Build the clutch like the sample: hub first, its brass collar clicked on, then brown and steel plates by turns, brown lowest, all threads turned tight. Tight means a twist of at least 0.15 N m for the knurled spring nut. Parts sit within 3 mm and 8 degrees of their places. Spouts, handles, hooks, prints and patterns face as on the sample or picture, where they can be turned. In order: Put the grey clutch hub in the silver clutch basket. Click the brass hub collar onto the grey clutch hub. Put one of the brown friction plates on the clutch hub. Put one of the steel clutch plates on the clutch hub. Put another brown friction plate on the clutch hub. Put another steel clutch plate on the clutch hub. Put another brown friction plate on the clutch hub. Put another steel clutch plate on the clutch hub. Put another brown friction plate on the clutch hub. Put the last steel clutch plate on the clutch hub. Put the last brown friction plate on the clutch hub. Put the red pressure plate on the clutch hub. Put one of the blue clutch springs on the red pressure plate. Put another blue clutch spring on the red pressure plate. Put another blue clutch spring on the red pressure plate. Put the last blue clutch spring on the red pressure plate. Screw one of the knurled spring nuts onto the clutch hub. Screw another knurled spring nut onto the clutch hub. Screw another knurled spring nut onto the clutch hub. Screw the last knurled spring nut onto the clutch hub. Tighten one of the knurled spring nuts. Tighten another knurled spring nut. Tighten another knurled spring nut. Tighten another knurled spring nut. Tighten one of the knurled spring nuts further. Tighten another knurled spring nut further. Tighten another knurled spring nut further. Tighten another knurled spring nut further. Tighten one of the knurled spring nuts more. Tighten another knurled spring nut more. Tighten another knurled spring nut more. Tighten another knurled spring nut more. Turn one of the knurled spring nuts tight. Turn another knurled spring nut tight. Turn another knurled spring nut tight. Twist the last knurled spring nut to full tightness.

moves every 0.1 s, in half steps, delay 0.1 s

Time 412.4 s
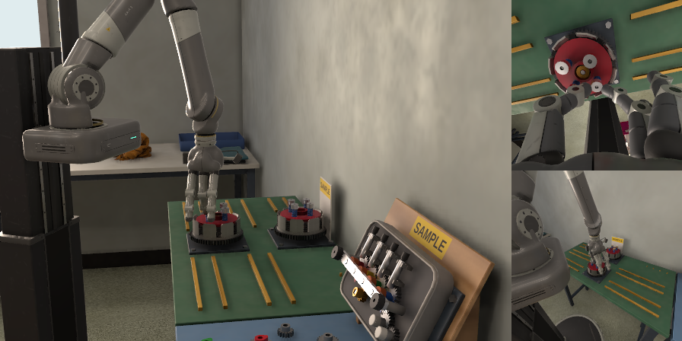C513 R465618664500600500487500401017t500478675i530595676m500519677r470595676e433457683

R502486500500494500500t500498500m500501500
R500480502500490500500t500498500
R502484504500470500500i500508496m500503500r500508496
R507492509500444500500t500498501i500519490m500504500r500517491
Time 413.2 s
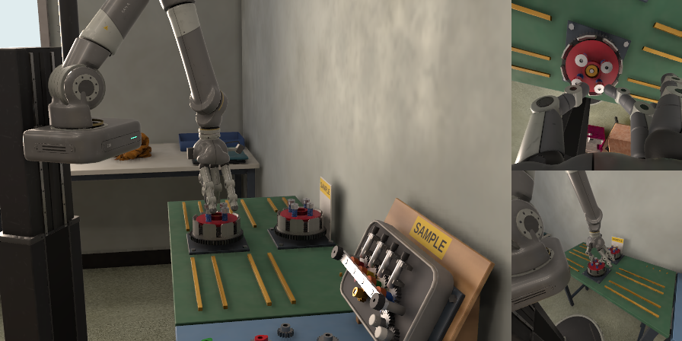C513 R467614666500600500545500411026t500474676i530615665m500523677r470615664e431453678

R511500515500404500500
R511500515500404500500i500504497
R511498515500406500500r500502498
R511498515500406500500r500503497
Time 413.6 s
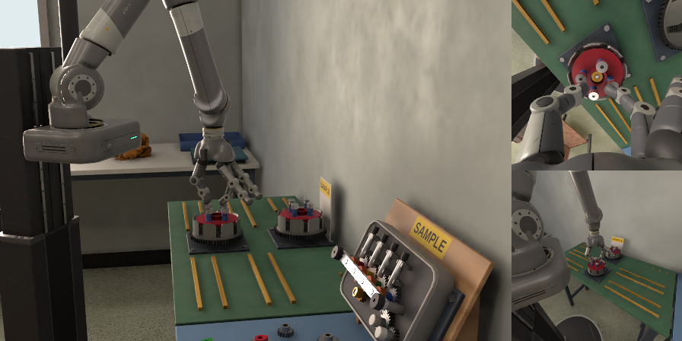C513 R470614669500600500590500457027t500474676i530623658m500524678r470623659e433453673

R511500517500404500500i500501499
R511500517500404500500i500502498
R511500515500406500500e509502485
R511500513500408500500
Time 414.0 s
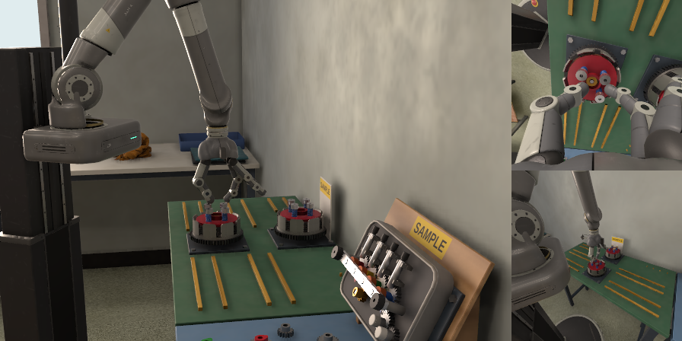C513 R473614674500600500592500539027t500474676i530623659m500524678r470622659e435453668

R509500513500418500500i500503497
R507502511500432500500
R505510508500454500500
R504516504500476500500
